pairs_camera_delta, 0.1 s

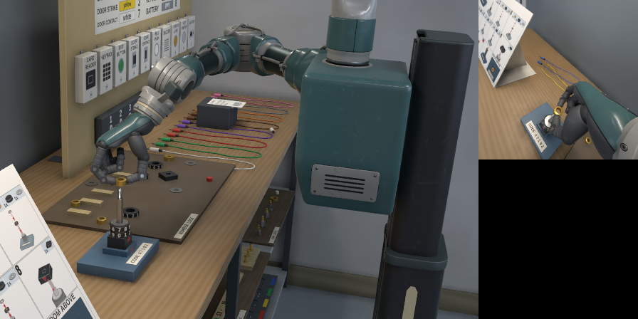R -217 49 1215, 2 100 4, -95 3 -30, 7, tips 18 30 107, 19 61 108, 7 43 67, -10 42 59, -21 40 54. Base. Camera 605, 6 -94 -32

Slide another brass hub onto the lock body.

position x=-1 y=+3 z=+1 rotation rx=-0.1 ry=+0.1 rz=+0.0 grip=-3 thumb thumb_x=+0 thumb_y=+1 thumb_z=-1 index index_x=+0 index_y=-3 index_z=-2 middle middle_x=+0 middle_y=+0 middle_z=+0 ring ring_x=+0 ring_y=+0 ring_z=+0 little little_x=+1 little_y=+0 little_z=+0 | base forward=+0 left=+0 turn_left=+0.0
